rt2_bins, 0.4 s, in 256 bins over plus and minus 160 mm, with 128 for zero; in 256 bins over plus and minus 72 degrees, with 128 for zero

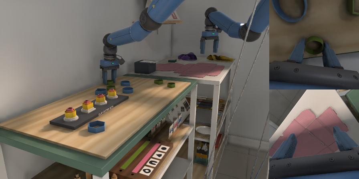R 591 -276 152, 0 0 -100, 0 100 0, 94. L 682 356 26, 14 3 -99, -21 98 0, 45. Base. Camera -490 789 335, 86 -43 -28, -45 -89 -2

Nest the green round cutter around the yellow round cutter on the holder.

0 128 128 128 128 128 128 0 125 130 149 128 128 129 147 128 128 128
